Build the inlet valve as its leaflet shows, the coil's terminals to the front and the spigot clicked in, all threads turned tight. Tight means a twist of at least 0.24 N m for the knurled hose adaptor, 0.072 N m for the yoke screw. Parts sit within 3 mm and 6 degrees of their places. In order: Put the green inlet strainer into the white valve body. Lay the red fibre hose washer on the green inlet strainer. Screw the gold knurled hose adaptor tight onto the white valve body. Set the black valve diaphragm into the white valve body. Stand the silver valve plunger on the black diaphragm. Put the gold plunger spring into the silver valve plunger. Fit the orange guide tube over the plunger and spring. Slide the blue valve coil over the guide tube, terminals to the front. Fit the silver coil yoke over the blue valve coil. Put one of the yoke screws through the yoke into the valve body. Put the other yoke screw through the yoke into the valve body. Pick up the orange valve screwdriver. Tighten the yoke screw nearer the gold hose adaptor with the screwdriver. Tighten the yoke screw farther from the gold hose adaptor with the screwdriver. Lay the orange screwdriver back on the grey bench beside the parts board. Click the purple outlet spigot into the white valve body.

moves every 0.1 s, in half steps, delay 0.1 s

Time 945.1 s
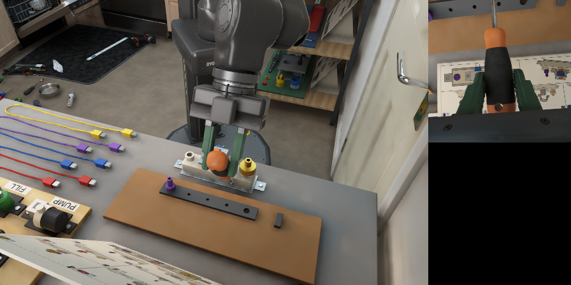C542 R501596338485591461594500465033e515492438

R513488533520500493500
R512488535520500493500
R512490535520500493507
R512492535521500491500
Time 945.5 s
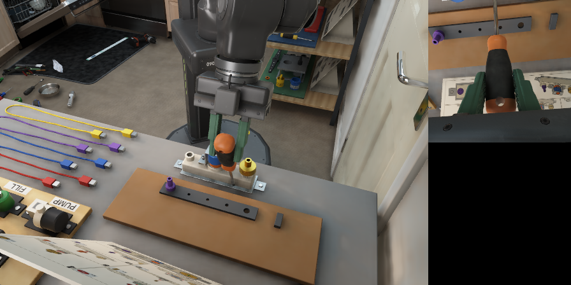C542 R504594344490596474594500466032e514491440

R512494535521500491500
R511496536520500493500
R512500535520500493500
R511502534520500493500
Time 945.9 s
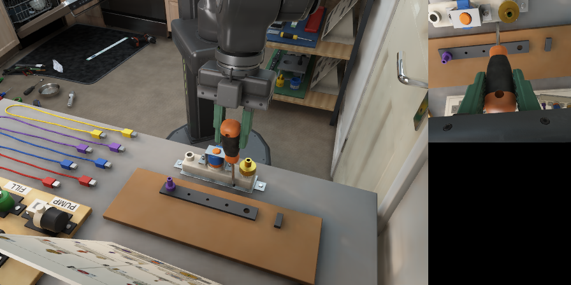C542 R507593351496599488594500466032e514490440

R509504528517500494500
R508506523514500496500
R504506514508500498500
hold
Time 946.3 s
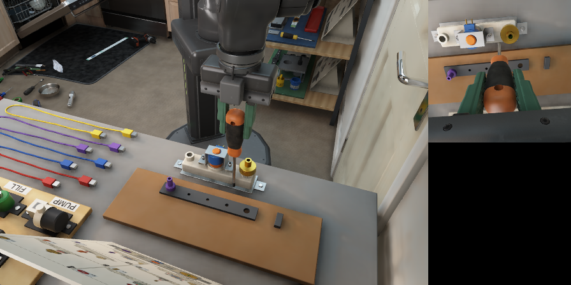C542 R509593356500600499594500466032e514491439

R500506504503502499500
hold
hold
R501506503500500500490
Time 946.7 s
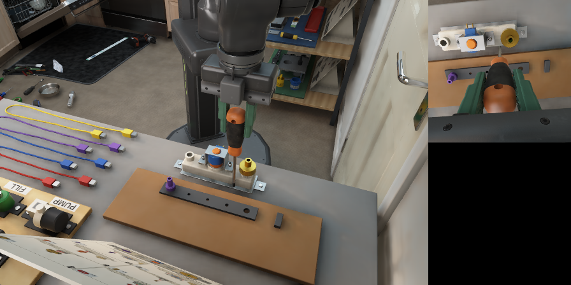C542 R509593357500600499594500465032e514491439

hold
hold
hold
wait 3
R498496499
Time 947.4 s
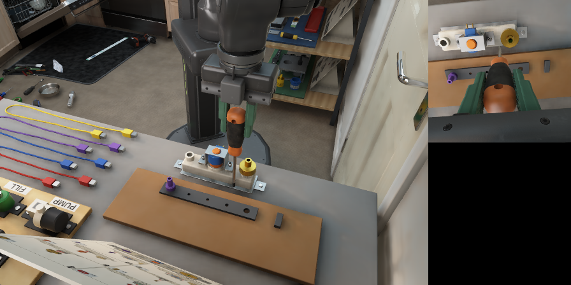C542 R509593357500600499594500465032e514491439

R498482496500498500500
R498456496500484500500
R499438502497470501500
R495440520497464501500
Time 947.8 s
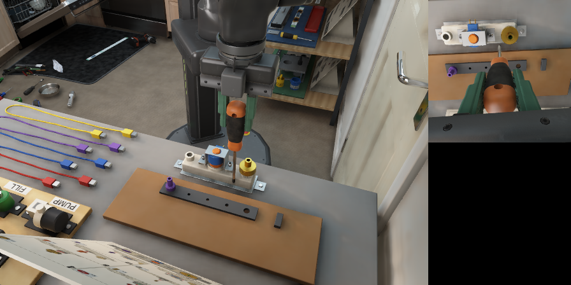C542 R509587356500600500596500473032e514490440

R493452537500464500500
R493480540500464500500
R496504532500458500500
R497510517500436500500
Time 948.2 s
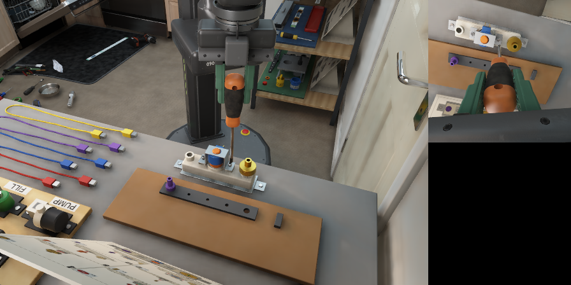C542 R507580363500600499600500506032e512483448

R499504506500414500500
R501500503500404500500
R501498503499402502500
R499498502499402502500
